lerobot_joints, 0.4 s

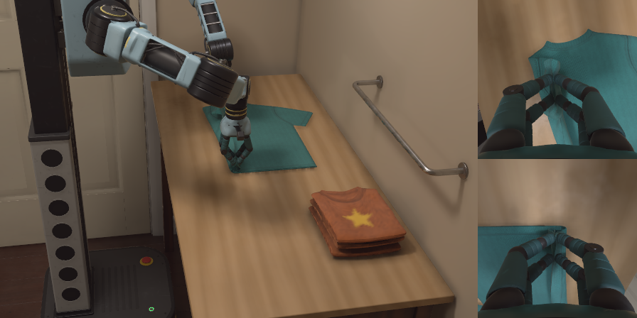R joints 75 40 -109 107 -111 67 73, 396 -139 819, 0 0 -100, -100 1 0, 0, tips 19 -10 130, 19 6 131, -19 3 130, -19 -13 130. L joints 85 26 -117 105 -112 87 71, 409 160 862, 10 41 -91, 97 -25 0, 0, tips 19 2 130, 19 -13 130, -19 -11 130, -19 4 130. Torso joints 751. Base. Camera 88 -1632 1732, 18 84 -52, 98 -19 3
{"right_j1.pos": 74.7, "right_j2.pos": 40.4, "right_j3.pos": -108.9, "right_j4.pos": 106.6, "right_j5.pos": -111.1, "right_j6.pos": 66.6, "right_j7.pos": 73.3, "right_grip.pos": 0, "right_thumb_x.pos": 18.7, "right_thumb_y.pos": -10.0, "right_thumb_z.pos": 130.4, "right_index_x.pos": 18.6, "right_index_y.pos": 5.8, "right_index_z.pos": 130.9, "right_middle_x.pos": -18.6, "right_middle_y.pos": 2.7, "right_middle_z.pos": 130.5, "right_ring_x.pos": -18.6, "right_ring_y.pos": -13.3, "right_ring_z.pos": 130.1, "left_j1.pos": 85.2, "left_j2.pos": 25.8, "left_j3.pos": -117.2, "left_j4.pos": 105.3, "left_j5.pos": -111.8, "left_j6.pos": 86.9, "left_j7.pos": 71.2, "left_grip.pos": 0, "left_thumb_x.pos": 18.6, "left_thumb_y.pos": 2.2, "left_thumb_z.pos": 130.4, "left_index_x.pos": 18.6, "left_index_y.pos": -13.3, "left_index_z.pos": 130.0, "left_middle_x.pos": -18.6, "left_middle_y.pos": -10.8, "left_middle_z.pos": 129.6, "left_ring_x.pos": -18.6, "left_ring_y.pos": 3.8, "left_ring_z.pos": 129.7, "t1.pos": 751.2, "forward.pos": 0.0, "left.pos": 0.0, "turn_left.pos": 0.0}

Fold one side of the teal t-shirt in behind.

{"right_j1.pos": 74.7, "right_j2.pos": 40.2, "right_j3.pos": -108.9, "right_j4.pos": 106.2, "right_j5.pos": -111.0, "right_j6.pos": 66.5, "right_j7.pos": 73.0, "right_grip.pos": 0, "right_thumb_x.pos": 18.6, "right_thumb_y.pos": 15.0, "right_thumb_z.pos": 115.8, "right_index_x.pos": 18.6, "right_index_y.pos": -29.3, "right_index_z.pos": 104.4, "right_middle_x.pos": -18.6, "right_middle_y.pos": -29.8, "right_middle_z.pos": 104.9, "right_ring_x.pos": -18.6, "right_ring_y.pos": 20.4, "right_ring_z.pos": 108.5, "left_j1.pos": 85.5, "left_j2.pos": 27.0, "left_j3.pos": -117.6, "left_j4.pos": 105.3, "left_j5.pos": -113.2, "left_j6.pos": 84.0, "left_j7.pos": 66.8, "left_grip.pos": 0, "left_thumb_x.pos": 18.6, "left_thumb_y.pos": -20.9, "left_thumb_z.pos": 114.9, "left_index_x.pos": 18.6, "left_index_y.pos": 21.6, "left_index_z.pos": 108.6, "left_middle_x.pos": -18.6, "left_middle_y.pos": 21.1, "left_middle_z.pos": 108.8, "left_ring_x.pos": -18.6, "left_ring_y.pos": -27.4, "left_ring_z.pos": 105.9, "t1.pos": 751.2, "forward.pos": 0.0, "left.pos": -0.1, "turn_left.pos": 0.0}
